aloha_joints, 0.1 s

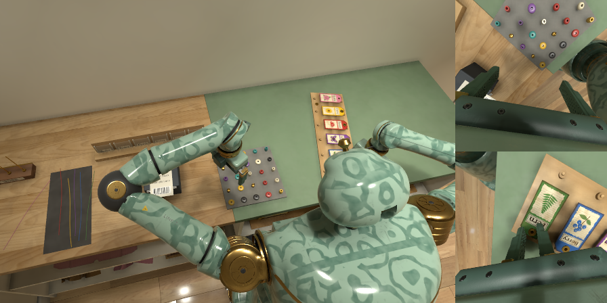R joints 73 76 -64 134 123 -105 -25, 369 -282 36, -8 15 -98, 91 41 -1, 21. L joints 132 53 -98 129 -104 110 -20, 400 202 184, 0 -1 -100, -86 -50 0, 110. Torso joints 204. Base. Camera 16 305 964, 49 -13 -86, -21 -98 2
[2.311, 0.926, -1.707, 2.252, -1.810, 1.927, -0.358, 1.00, 1.269, 1.327, -1.120, 2.342, 2.147, -1.828, -0.439, 0.19, 0.204, 0.000, 0.000, 0.000]

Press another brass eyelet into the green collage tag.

[2.311, 0.926, -1.707, 2.252, -1.810, 1.927, -0.358, 1.00, 1.273, 1.328, -1.119, 2.347, 2.152, -1.831, -0.432, 0.19, 0.204, 0.000, 0.000, 0.000]
